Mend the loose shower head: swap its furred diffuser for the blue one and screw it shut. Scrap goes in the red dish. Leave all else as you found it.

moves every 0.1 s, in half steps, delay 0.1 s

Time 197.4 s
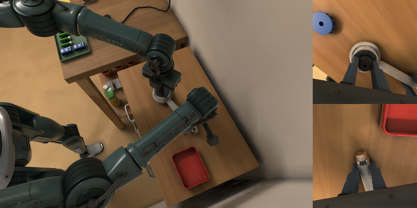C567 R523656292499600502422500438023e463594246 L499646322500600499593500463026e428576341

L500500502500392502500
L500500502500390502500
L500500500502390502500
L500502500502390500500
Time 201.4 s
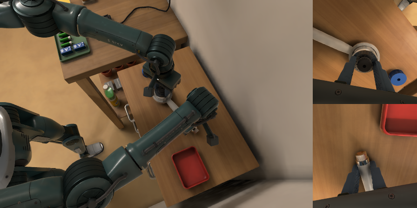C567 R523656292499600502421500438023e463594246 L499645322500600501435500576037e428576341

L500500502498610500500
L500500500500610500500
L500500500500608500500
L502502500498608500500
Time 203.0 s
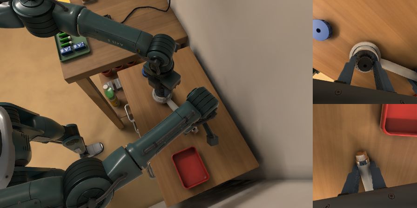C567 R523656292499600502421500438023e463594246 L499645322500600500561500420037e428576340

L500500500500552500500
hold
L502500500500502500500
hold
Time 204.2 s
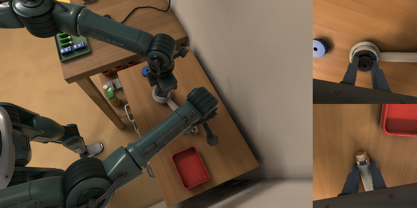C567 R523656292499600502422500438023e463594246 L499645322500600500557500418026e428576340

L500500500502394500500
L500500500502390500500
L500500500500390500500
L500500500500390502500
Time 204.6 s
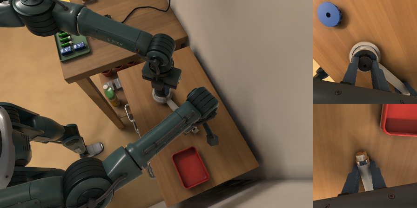C567 R523656292499600502422500438023e463594246 L499645322501600499598499482026e428576341

L500500500502392502500
L500500500502392500500
L500500500502390500500
L500500502500390502500
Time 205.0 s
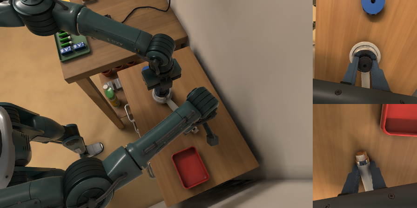C567 R522656292499600502422500438023e463594246 L499645322501600500582499558026e428576341

L500500500500390502500
L500500500502392502500
L498500500502390500500
L498500500502390500500
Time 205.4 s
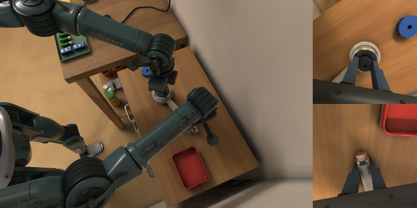C567 R522656292499600502422500438023e463594246 L499645322501600500515500599026e428576341

L500500500500390502500
L500500500500392502500
L500500500502392502500
L500500500502390500500
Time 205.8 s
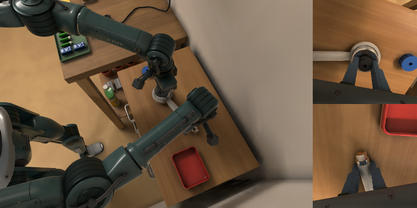C567 R522656292499600502422500438023e463594247 L499645322500600500440500580026e428576341

L498500500502390502500
L498500500502392502500
L500500500502390502500
L500500500502390502500
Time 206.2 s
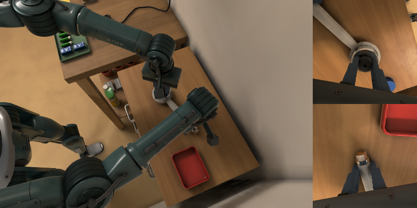C567 R523656292499600502421500438023e464594247 L499645322500600500401500513026e428576340

L498500500500390502500
L498500498500392502500
L498500498500392502500
L500500498500406500500
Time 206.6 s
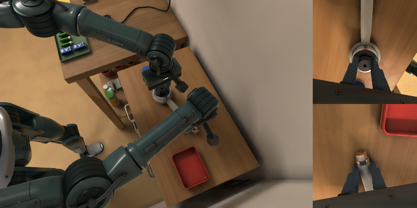C567 R523656292498600502421500438023e464594247 L499645322500600500422500438026e428576340

L500500500500448500500
hold
L500500500500498502500
hold
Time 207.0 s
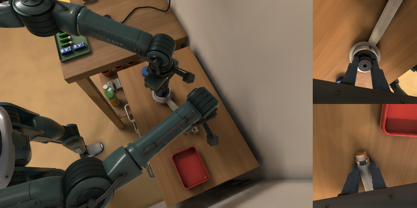C567 R523656292499600502421500438023e463594247 L499645322500600500438500421026e428576340

hold
hold
L500500500500500500511
hold
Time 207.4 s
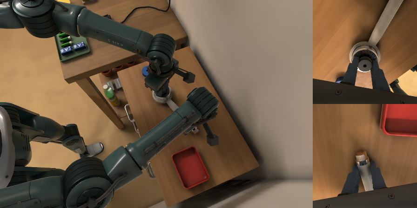C567 R523656292499600502421500438023e464594247 L499645322500600500438500421031e428576340

hold
hold
L500502500500518500500
L500502500498558500500
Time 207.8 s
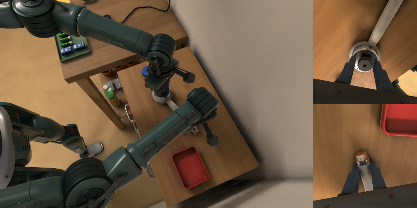C567 R523656292499600502421500438023e463594246 L499645322500600500435500424037e428576340

L500500500498592500500
L500500500500606500500
L500500500500610500500
L500500500498610500500
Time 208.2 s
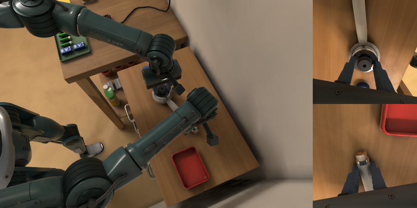C567 R523656292499600502421500438023e463594246 L499645322500600501401500487037e428576340

L502500500498608500500
L502500500500608498500
L500500500500610498500
L500500502500610500500
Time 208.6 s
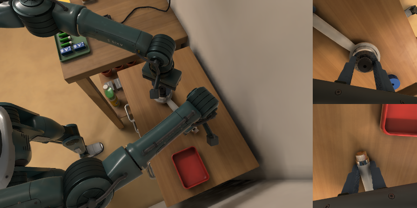C567 R523656292499600502421500438023e463594246 L499645322500600501422500562037e428576341

L500502502498608500500
L500502498498608500500
L500500500500610500500
L502500500500610500500
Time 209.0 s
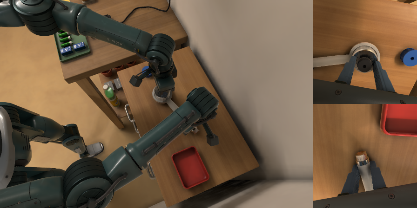C567 R523656292499600502421500438023e463594246 L499645322500600500490500599037e428576341

L502500500498608500500
L500500500498608500500
L500500500498610500500
L500500500500610500500
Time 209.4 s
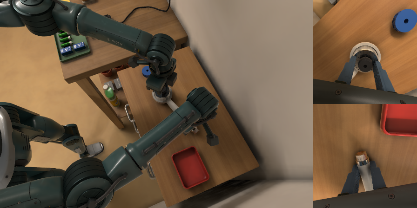C567 R523656292499600502421500438023e463594246 L499645322500600500564500577037e428576341

L500500500500610500500
L500500500498608500500
L502500502498608500500
L500502500498608500500
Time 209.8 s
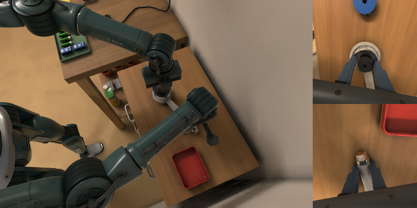C567 R523656292499600502421500438023e463594246 L499645322500600500600500508037e428576340

L500502500500610498500
L500500500500610498500
L500500500498610500500
L500500500498608502500
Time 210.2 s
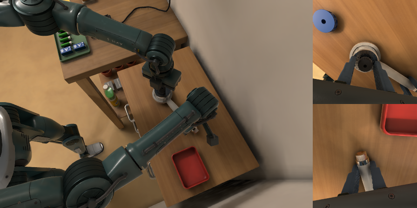C567 R523656292499600502421500438023e463594246 L499645322500600500575500434037e428576341

L500500500500592500500
L500500500500552500500
hold
L500500498500502500500
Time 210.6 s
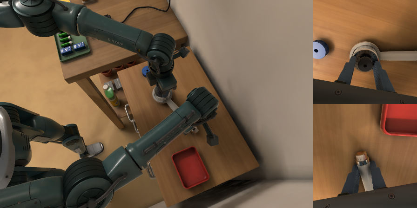C567 R523656292499600502421500438023e463594246 L499645322499600500541500409037e428576340

hold
hold
L502502502500500500463
hold
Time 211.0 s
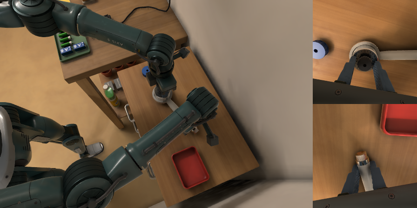C567 R523656292499600502421500438023e463594246 L499645322500600500540500409034e428576340

hold
hold
L500500500500482500500
L500500500500442500500
